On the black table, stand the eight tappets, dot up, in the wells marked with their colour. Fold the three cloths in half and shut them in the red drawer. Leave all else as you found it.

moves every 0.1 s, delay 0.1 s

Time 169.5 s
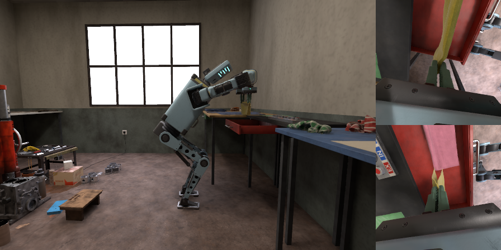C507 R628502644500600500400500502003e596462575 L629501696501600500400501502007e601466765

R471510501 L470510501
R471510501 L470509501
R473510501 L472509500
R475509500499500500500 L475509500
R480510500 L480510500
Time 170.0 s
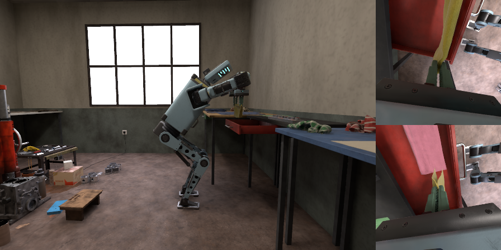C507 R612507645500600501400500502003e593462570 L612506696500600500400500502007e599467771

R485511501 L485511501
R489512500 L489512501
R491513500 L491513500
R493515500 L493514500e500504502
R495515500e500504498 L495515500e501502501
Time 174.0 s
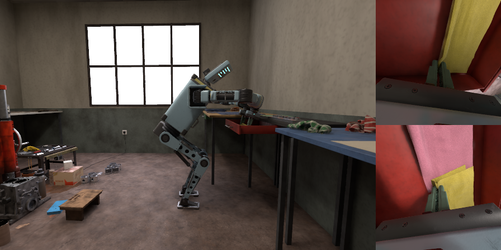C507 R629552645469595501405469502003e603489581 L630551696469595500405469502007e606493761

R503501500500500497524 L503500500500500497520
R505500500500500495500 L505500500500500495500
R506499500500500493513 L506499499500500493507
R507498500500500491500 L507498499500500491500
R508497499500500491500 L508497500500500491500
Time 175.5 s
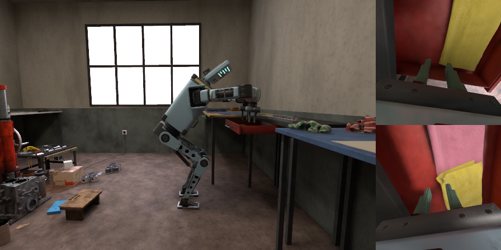C507 R636540644496600500400496502033e601481577 L637540696496600500400496502034e605485764

R500484500500500498500 L501484500500500498500
R500488500500500499500 L501487500500500498500
R501492500500500499500 L500492500
R501495500 L500496500
L500498500
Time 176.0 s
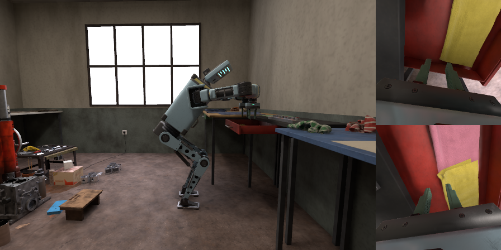C507 R637533644500600500400500502033e600477576 L638533696500600500400500501034e604481765

hold
R500500500
hold
R500499500 L500499500
R501496500 L501496500
R502490500 L502490500
R503481500e499489502 L504481500
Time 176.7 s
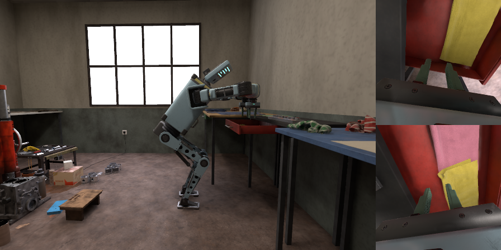C507 R637532644500600500400500502033e600476576 L638531696499600500400499502034e604481765

R506474501500500500505e500484506 L507474501500500499505
R516471504 L517471504500501499500
R526473507500501500508 L529473507500502500507e502485488
R535481510500502500500 L539482509e502489486
R539490511500502500507 L544491511500502500508
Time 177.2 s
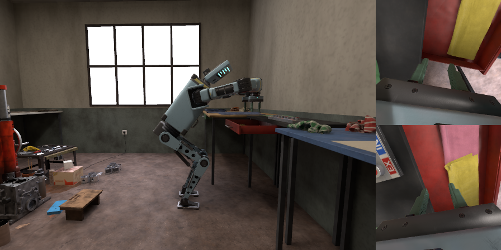C507 R646518646500600500400500503046e601470582 L648518698500600500400500503046e605475762

R540496512500502500500 L545496512500502500500
R539498512500502500505 L544498512500502500504
R535498511500502499500 L539499511500502499500
R528498509 L531499509500502499500
R519499506500501499500 L521499506
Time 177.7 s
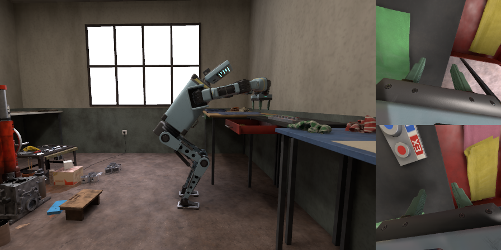C507 R666516653500600500400500507058e606470603 L670515704499600500400499507058e608474749

R511500503 L513500503
R506500501 L507501501
L502501500500500499503
hold
hold
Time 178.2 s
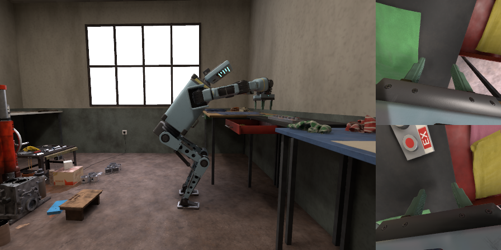C507 R671516654500600500400500507058e606471612 L675515705500600500400500507061e609474742

hold
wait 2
B501500500
B509504502
B523510504
B537516506
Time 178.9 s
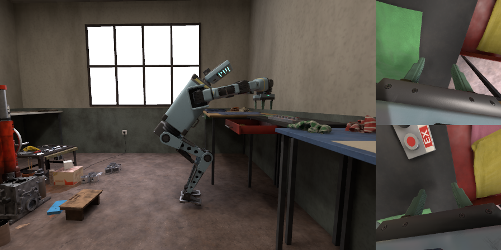C507 R672515655501600500400501507058e608471613 L676514706501600500400501507061e610474743

L504504502500500501500 B543519507
B541518506
B531513505
B515506502
hold
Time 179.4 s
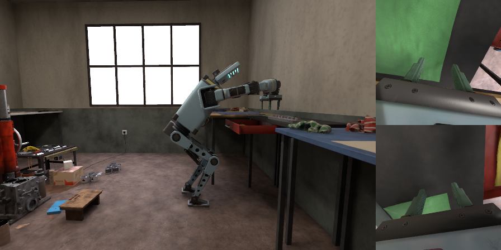C507 R694516668500600500400500505058e629471624 L697516719500600500400500505061e628474754

B498500500
B500500501
B503501501
B504502500
B505502500
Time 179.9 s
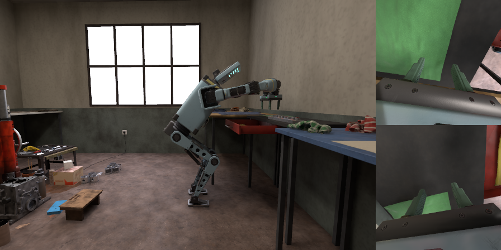C507 R694516668500600500400500505058e630471624 L697515719500600500400500505061e629474754

B505502501
B506503501
B507503501
B508503501
B508503502
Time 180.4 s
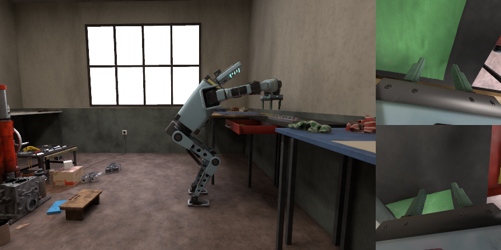C507 R697516670500600500400500505058e633471626 L700515721500600500400500505061e632474756

B508504502
B509504501
B509504501
B509504502
B510504502
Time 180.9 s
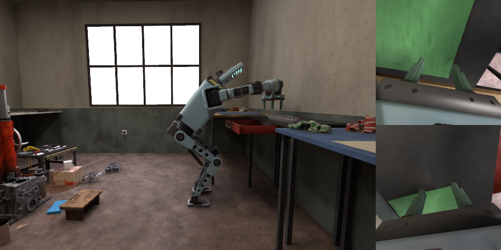C507 R702516673500600500400500504058e638471628 L704515724500600500400500504061e636474759

B510504501
B510504501
B510504502
B510504502
B509505502
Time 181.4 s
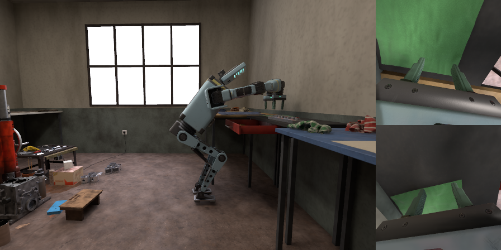C507 R707516676500600500400500503058e644471631 L709515728500600500400500503061e641474761

B509505501
B509504501
B509503501
B509503502
B508503502
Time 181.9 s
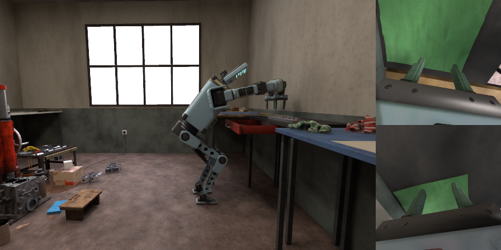C507 R712516679500600500400500503058e649471634 L714515731500600500400500503061e646474764

B507503501
B506503501
B506503501
B505503501
B505502501
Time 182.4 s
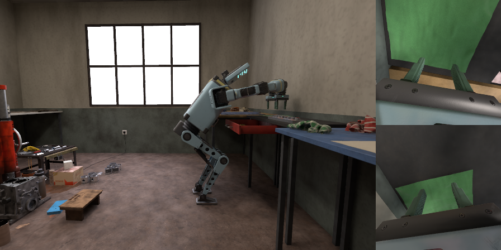C507 R716516682500600500400500502058e653471637 L717515734500600500400500502061e649474767

B504501500
B503501500
hold
B501501501
hold
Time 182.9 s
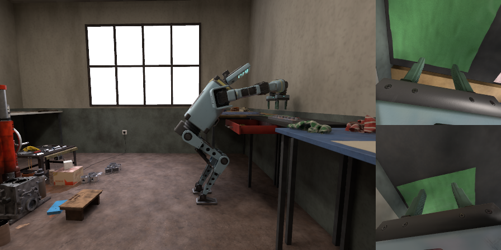C507 R717516683500600500400500502058e655471638 L719515735500600500400500502061e651474768

hold
hold
hold
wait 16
R501503501 L501503501
R503507502 L503507502
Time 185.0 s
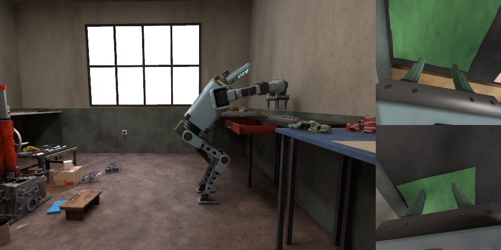C507 R718516683500600500400500502058e656471638 L719515735500600500400500502061e651474768

R505514503 L505513503
R506519504 L507518504
R507523505 L509522505
R508523505 L509522505
R506520504 L506519503500500500500
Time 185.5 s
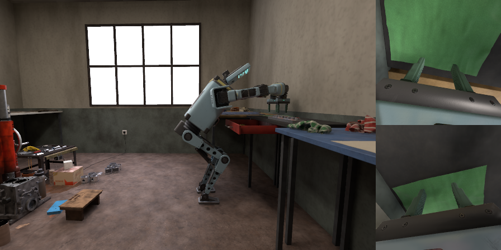C507 R721525685500600500400500502058e656475643 L723524737500600500400500502061e652478766

R503515502 L502515502
R501512500 L501511501
R500509499 L501510500
R500507500 L500508500
R501506500 L500506500
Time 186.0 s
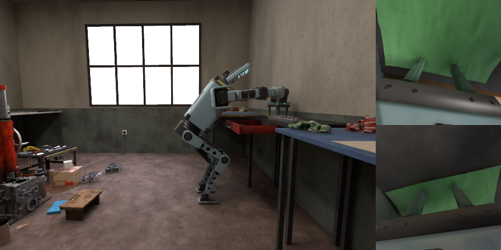C507 R722532686500600500400500502058e656480645 L724531738500600500400500502061e652482765

R500505501 L500504500
R500504500 L500504500500500500497
hold
L500505500
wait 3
L500505500500500501500
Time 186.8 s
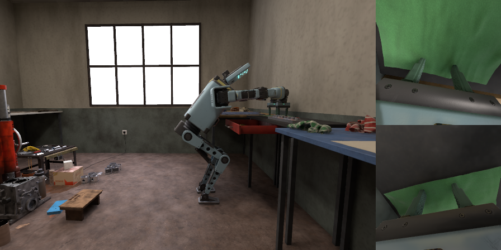C507 R722533686501600500400501502058e656481645 L724532738500600500400500502059e652483766

hold
hold
R500504500500500500495 L500505500500500501496
hold
hold
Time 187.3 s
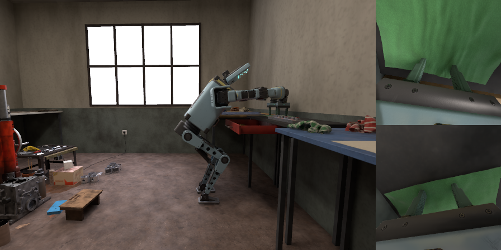C507 R722533686501600500400501502054e656481645 L724532738500600500400500502055e652483765

R501505500
R501505500500500500496 L500505500500500501495
hold
hold
R502505500500500501495 L500505500499500501495
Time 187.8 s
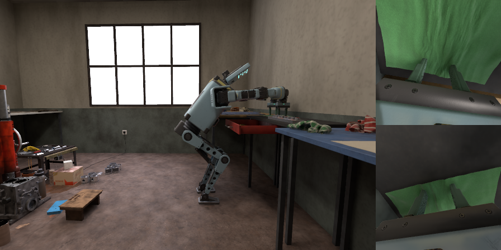C507 R721533686501600500400501502051e656481644 L724532738500600500400500502051e652483765

hold
hold
hold
hold
R501505500500500500500
hold
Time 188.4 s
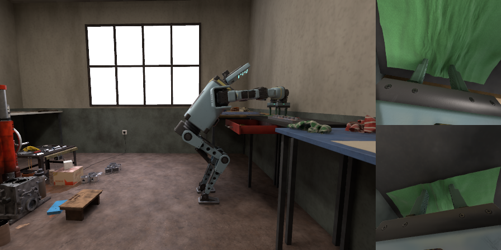C507 R722533686500600500400500502046e656481646 L724532738500600500400500502046e652483765

hold
R501501500 L501501500500500500500
hold
hold
hold
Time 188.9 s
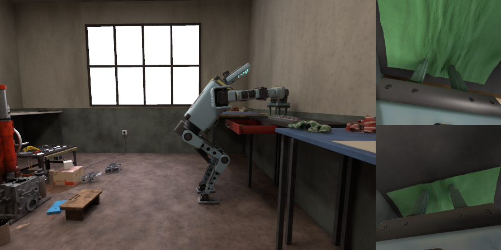C507 R722533686500600500400500502046e656481645 L724532738500600500400500502046e652483765

hold
R501502500 L500503500500500501500
R501504500 L500504500
R501505500 L500505500
R501506500 L500506500
hold
R501506500500500500494 L500506500500500501494
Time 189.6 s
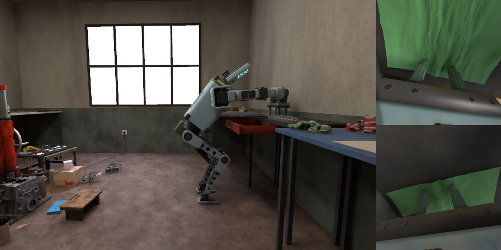C507 R722533686501600500400501502046e656481645 L724532738500600500400500502046e652483765

hold
hold
hold
R501506500500500500496 L500506500500500501496
hold
